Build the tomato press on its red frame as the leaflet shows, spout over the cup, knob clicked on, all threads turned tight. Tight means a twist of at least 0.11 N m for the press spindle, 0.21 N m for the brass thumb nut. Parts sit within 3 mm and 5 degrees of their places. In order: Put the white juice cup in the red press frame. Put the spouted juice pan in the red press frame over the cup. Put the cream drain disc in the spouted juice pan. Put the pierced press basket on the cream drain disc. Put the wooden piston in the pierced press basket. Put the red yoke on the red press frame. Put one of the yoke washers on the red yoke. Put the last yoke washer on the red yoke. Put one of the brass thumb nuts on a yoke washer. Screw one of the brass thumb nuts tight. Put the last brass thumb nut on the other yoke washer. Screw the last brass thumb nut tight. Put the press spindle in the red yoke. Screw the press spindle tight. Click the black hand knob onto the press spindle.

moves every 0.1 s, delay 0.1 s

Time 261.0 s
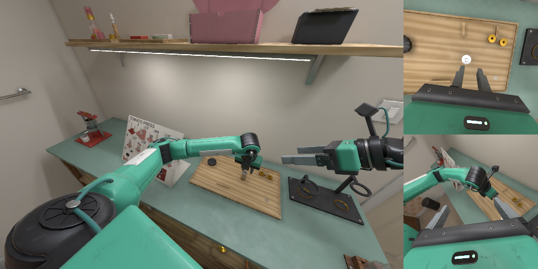C536 R566569322441558556578525557110e630609241 L562640358516598514585493447030e461602357

L535523466489501512500
L533523465492500510500
L529522466494500507500
L521517471497500504500
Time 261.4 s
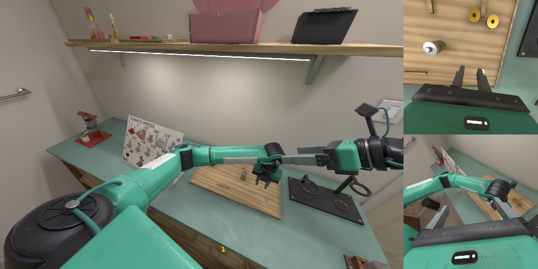C536 R566569322441558556578525557110e630609241 L576651344501600501585499448030e483605350

L513512478
L506507486
L501504492
hold
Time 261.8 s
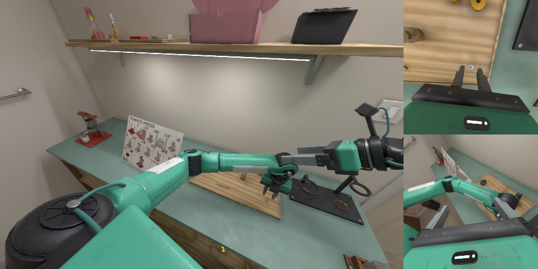C536 R566569322441558556578525557110e630609241 L580655337500600500585500448030e487607347

hold
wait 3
L498499500
L498499501
hold
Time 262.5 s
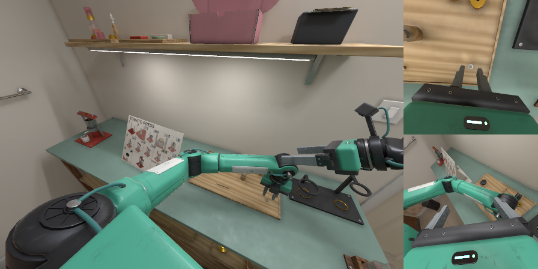C536 R566569322441558556578525557110e630609241 L580655337500600500585500447030e487607347

hold
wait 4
L499503498
L499507498
L498512497
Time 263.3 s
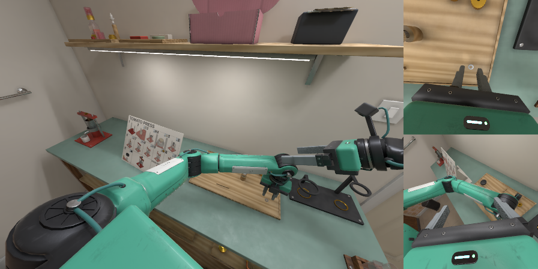C536 R566569322441558556578525557110e630609241 L580656337500600500585500448030e487608347

L498515497
L498513498
L499509499
L500505499
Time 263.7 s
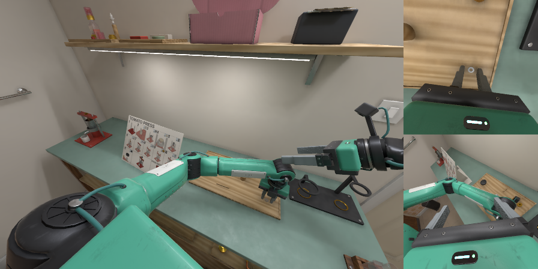C536 R566569322441558556578525557110e630609241 L579662337500600500585500447030e486610346

hold
L499501500
L499501500500500500483
hold
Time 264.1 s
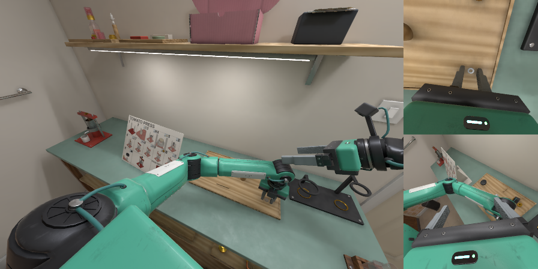C536 R566569322441558556578524557110e630609241 L580662337500600500585500447017e487610346

hold
L499501499500500500497
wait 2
L499500499
L499497499
L499492499
L499485500
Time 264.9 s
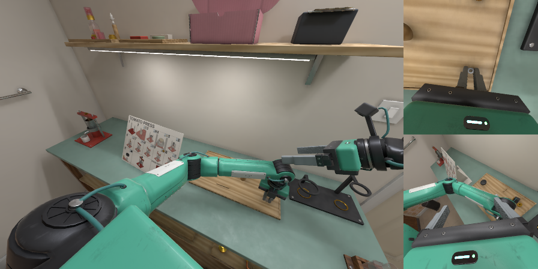C536 R566569322441558556578525557110e630609241 L579662336500600500585500447014e486609346

L499480501
L499477507
L498475516500500499500
L494472529502500497500
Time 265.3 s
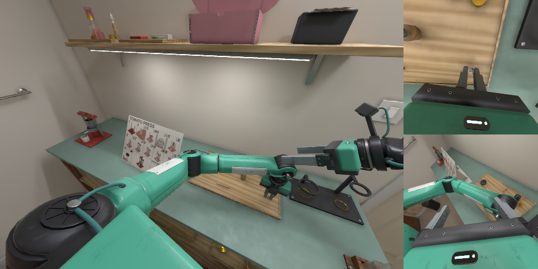C536 R566569322441558556578525557110e630609241 L579654339500600500585500447014e486605348

L489469538504500494500
L484468541507500490500
L481468541510499487500
L477468539512499487500
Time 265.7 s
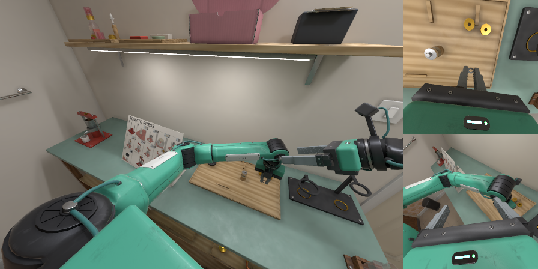C536 R566569322441558556578525557110e630609241 L575641354511599508585495447014e474599355

L475468536513499487500
L472468534512499489500
L468468533511498492500
L465468531508498496500
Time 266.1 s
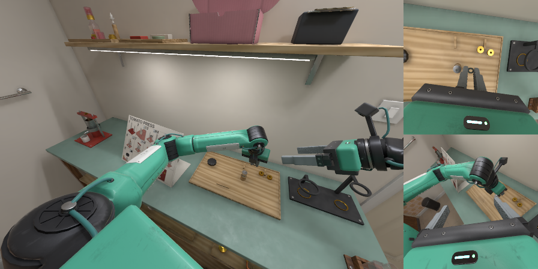C536 R566569322441558556578525557110e630609241 L564628370528593525584489447014e455595360

L463469528504498500500
L461470526502497502500
L460471524502497503500
L458470522502498503500
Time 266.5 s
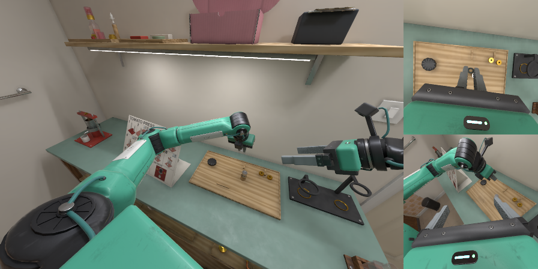C536 R566569322441558556578525557110e630609241 L548615382527591532586492450014e441588362

L457471521502498503500
L456472521502497503500
L456474520501497503500
L454474518501498503500
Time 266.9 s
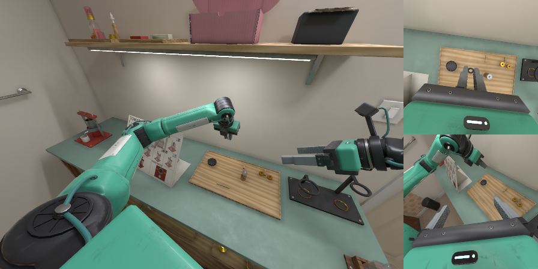C536 R566569322441558556578525557110e630609241 L530604392522591535588497453014e428581361

L453475517501498503500
L453476517501497503500
L452478516501497504500
L451479516502497504500
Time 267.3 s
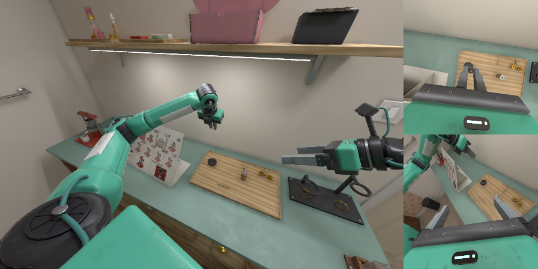C536 R566569322441558556578525557110e630609241 L511594399517591537590501456014e414575358

L450481515502498504500
L450484514501498504500
L452487513501498503500
L461491510501498503500
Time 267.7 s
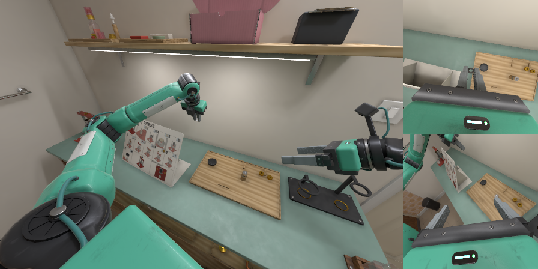C536 R566569322441558556578525557110e630609241 L490587406511591539591507459014e401571352

L472495507
L484497504500499502500
L492499501
L498499499
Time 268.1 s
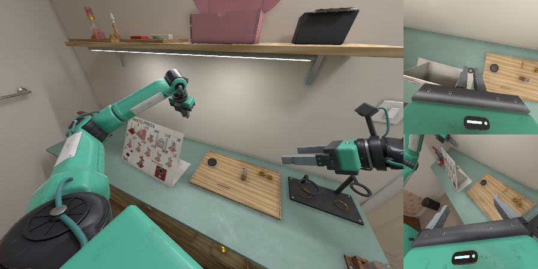C536 R566569322441558556578524557110e631609241 L479585410508591540591509460014e397569350

hold
L500498498501500500500
hold
hold
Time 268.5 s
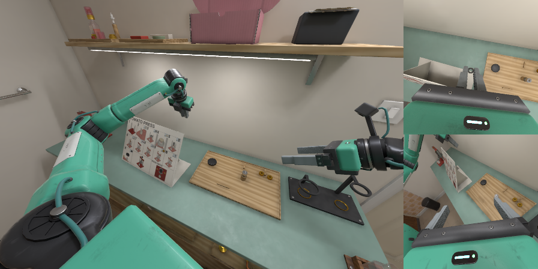C536 R566569322441558556578525557110e630609241 L478585410508591540591510460014e396569349

hold
hold
L501499498
L502498498
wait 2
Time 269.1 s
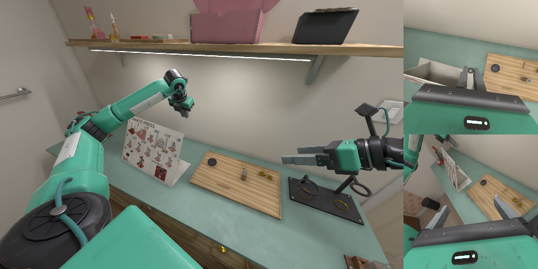C536 R566569322441558556578524557110e630609241 L479585409508591540591510460014e396569350

L500499498
hold
B500501500
B498506500
B496513500
B494520500
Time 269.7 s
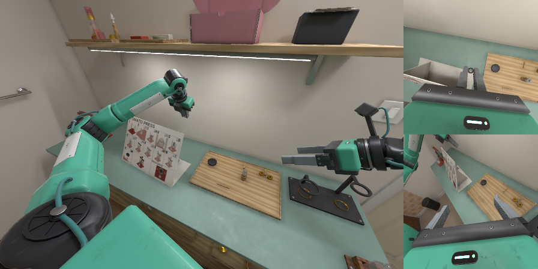C536 R566569322441558556578525557110e628609241 L478585409507591540591510460014e394569350

B493526500
B491533500
B489539500
B487545500
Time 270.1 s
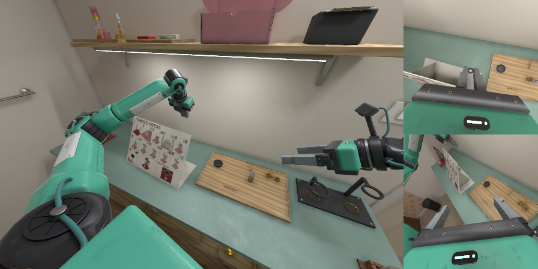C536 R566569322441558556578525557110e628609241 L479585409507591541591510460014e393569350

B485550500
B484555500
B483559500
B482563500
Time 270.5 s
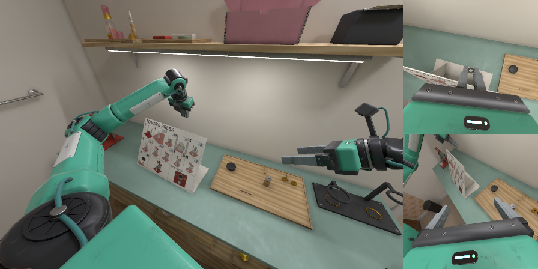C536 R566569322441558556578525557110e627609242 L479585409508591541591510460014e393569351

B481566500
B480569500
B480570500
B480571500
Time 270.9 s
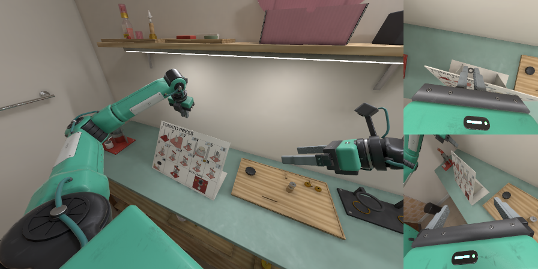C536 R566569322441558556578525557110e626609242 L479585409508591540591510460014e392569351

B479572500
B479572500
B480570500
B480569500
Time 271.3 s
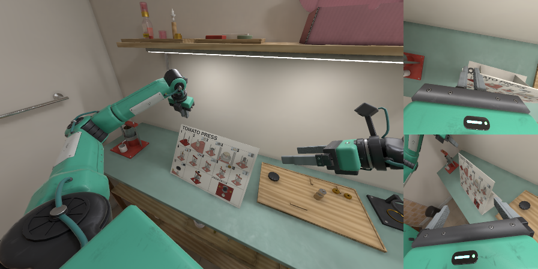C536 R566569322441558556578524557110e627609242 L479585409508591540591510460014e393569351

B480567500
B481564500
B483560501
B484556500
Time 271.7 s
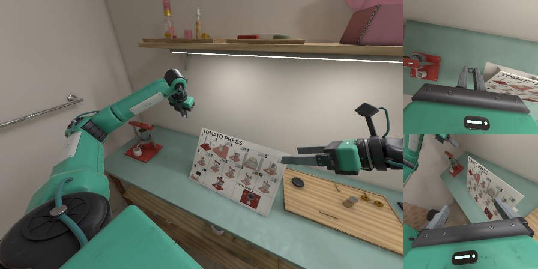C536 R566569322441558556578524557110e628609242 L479585409508591540591510460014e394569350

B485551500
B487546500
B489541500
B490535500
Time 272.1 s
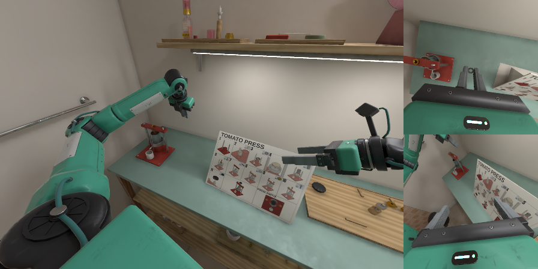C536 R566569322441558556578524557110e629609241 L479585409508591540591510460014e395569350

B492528500
B494522500
B496515500
B497508500
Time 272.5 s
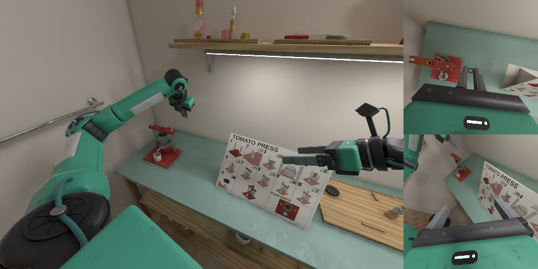C536 R567569322441558556578524557110e631609240 L479585409508591540591510460014e397569350

hold
hold
hold
hold
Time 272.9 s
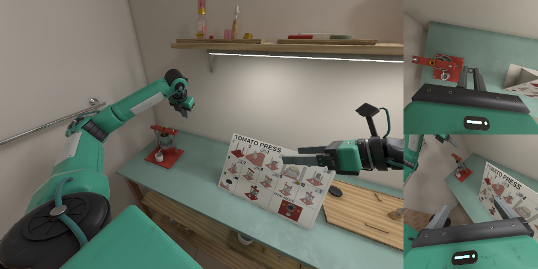C536 R566569322441558556578525557110e630609241 L479585409508591541591510460014e396569350

hold
hold
hold
hold
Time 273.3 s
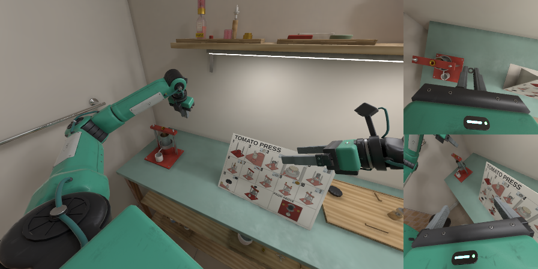C536 R566569322441558556578524557110e631609241 L479585409508591540591510460014e396569349

L493499500499500501500
L484500502498500502500
L471504503493499503500
L462510504488499503500
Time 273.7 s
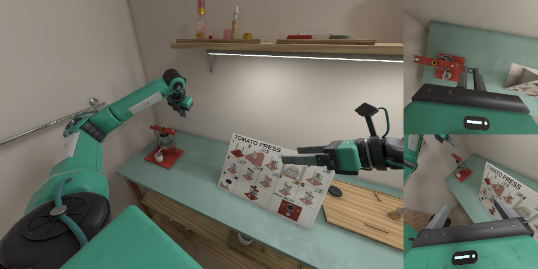C536 R566569322441558556578525557110e630609241 L474585410506592538591511460014e394569348

L462516503484499503500
L468521503482500503500
L478529503481500503500
L486535503483500502500
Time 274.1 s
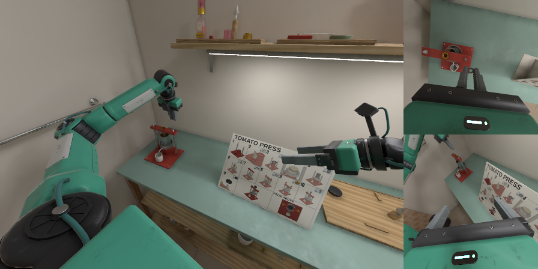C536 R566569322441558556578524557110e631609241 L460594412502599515591505459014e392569347

L493533503489500501500
L497527503495500501500
L499516501
L501507500
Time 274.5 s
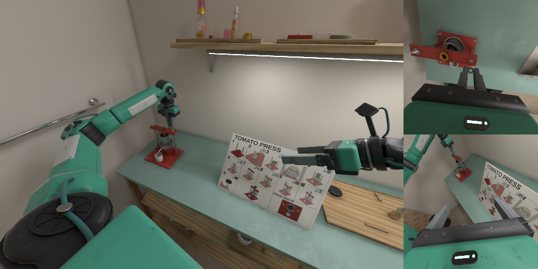C536 R566569322441558556578525557110e631609240 L457607414500600500591500459014e394572347

L501502499
L501500499500500500500
hold
hold
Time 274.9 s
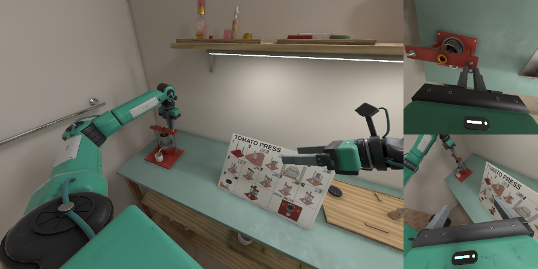C536 R566569322441558556578524557110e630609240 L457609414500600500591500459014e394573347

hold
hold
L500498498
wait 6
L500499500
L501499502
L502500503
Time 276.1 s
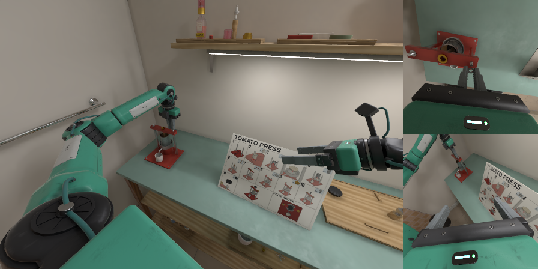C536 R566569322441558556578524557110e630609241 L457608415500600500591500459014e394573348

L503501502
L502501501
L501501501
L500501500
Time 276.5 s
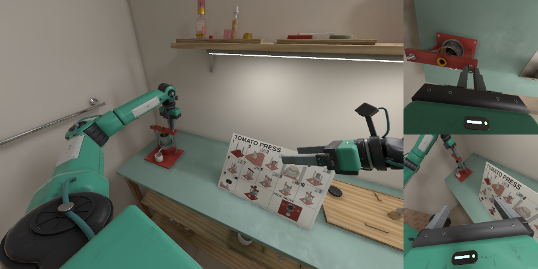C536 R566569322441558556578525557110e630609240 L457609416500600500591500459014e396573348

L500503499
L500504498
L500504498
L500503499
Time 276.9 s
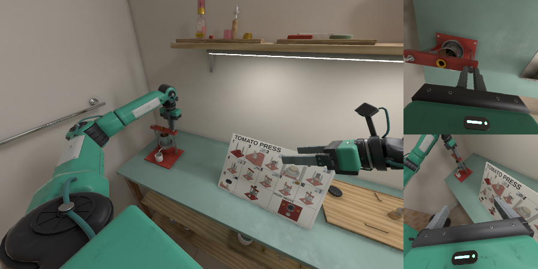C536 R566569322441558556578524557110e630609240 L458611416500600500591500459014e395574348

L500504499
L500504499
L500504498
L500503498
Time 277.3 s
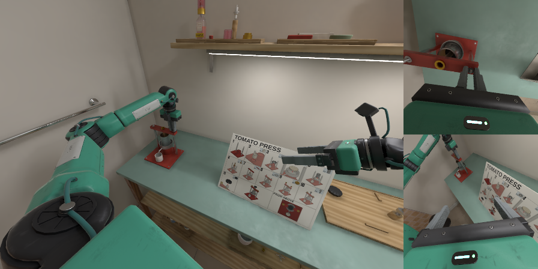C536 R566569322441558556578524557110e630609240 L457613417500600500591500459014e395574348

hold
hold
hold
L500498499500500500510
hold
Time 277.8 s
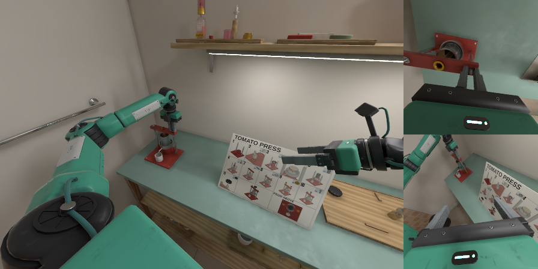C536 R566569322441558556578524557110e630609240 L457614416500600500591500459014e395574348

hold
L501499498
hold
hold
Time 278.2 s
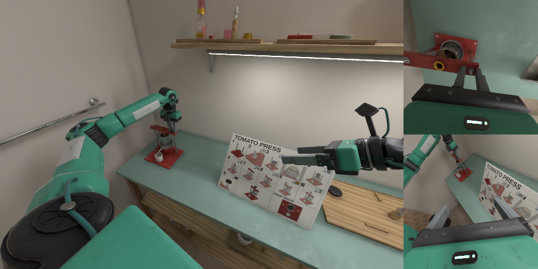C536 R566569322441558556578524557110e630609240 L458614416500600500591500459024e395574348

hold
L500488499
L500477499
L501472498503499500500
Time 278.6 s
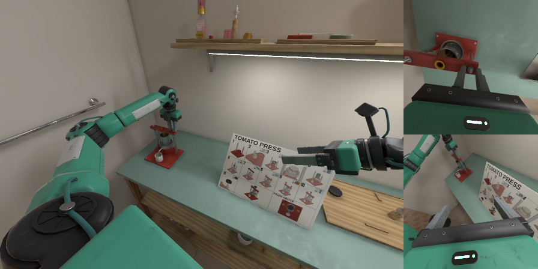C536 R566569322441558556578525557110e631609240 L457610417500600500591500459024e396573348

L501474497505499499500
L503477497510496499500
L505479497514493498500
L508482496515492498500
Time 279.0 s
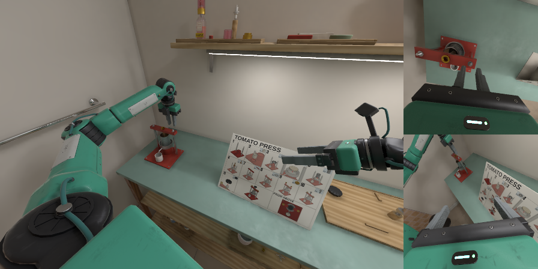C536 R566569322441558556578525557110e630609240 L459601416501599514593504464024e392571346

L510484496516492497500
L513487496516492496500
L515490495514492495500
L515493495510493495500
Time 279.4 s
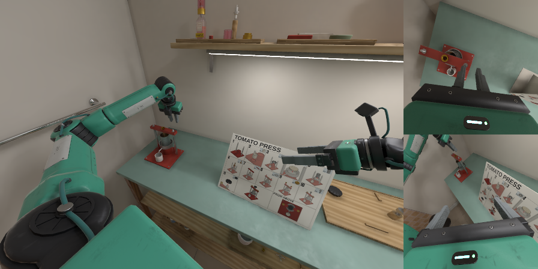C536 R566569322441558556578525557110e630609241 L464595415503593535597505477024e388570344

L513495495506495496500
L508497496503497498500
L505498497502498499500
L502498498501499499500
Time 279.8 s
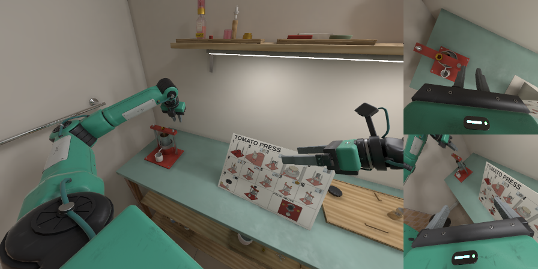C536 R566569322441558556578525557110e630609241 L467594414504591541598503483024e388570344

hold
hold
hold
B500499500
B501495500
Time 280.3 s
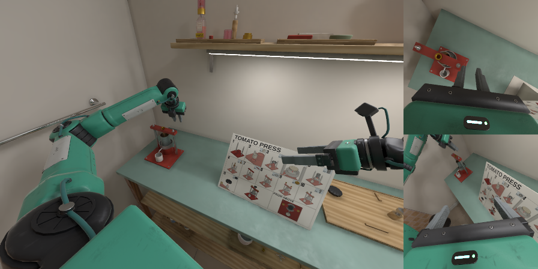C536 R566569322441558556578524557110e631609240 L468594414505591541599502483024e388570344

B503489500
B505483500
B507478500
B508472500
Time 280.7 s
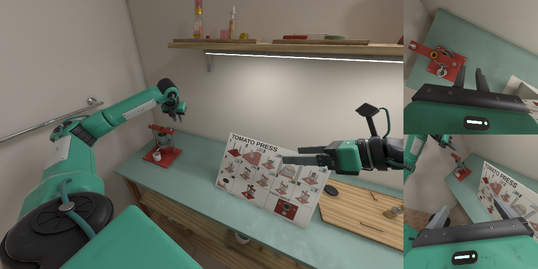C536 R567569322441558556578524557110e631609240 L468594414505591541599502483024e389570344

B509467499
B510462499
B512457499
B514452500
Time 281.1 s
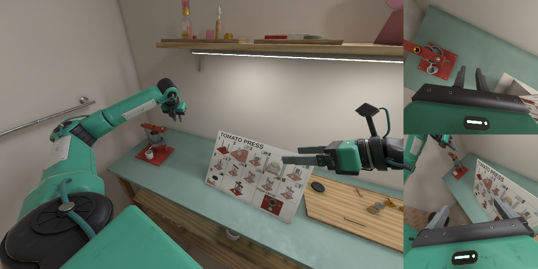C536 R566569322441558556578524557110e631609240 L468594414505591541599502483024e389570344

B515448500
B516444499
B517440499
B518437499
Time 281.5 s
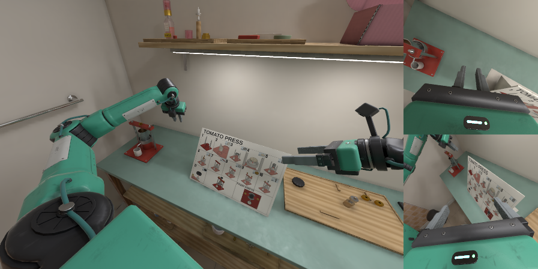C536 R566569322441558556578524557110e631609240 L468594414505591541599502483024e389570344

B518434499
B519432499
B520430499
B520428499
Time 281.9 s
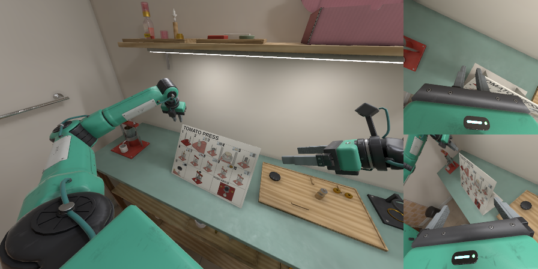C536 R566569322441558556578524557110e631609241 L468594414505591542599502483024e389570344

L501499499 B520427499
B521427499
B521427499
B521427499
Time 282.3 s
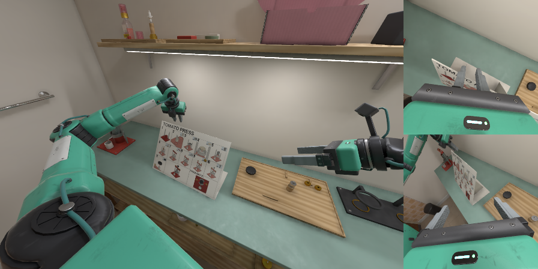C536 R566569322441558556578524557110e630609241 L468594414505591542599502483024e388570344

B520428499
B520429499
B519430500
B519433500
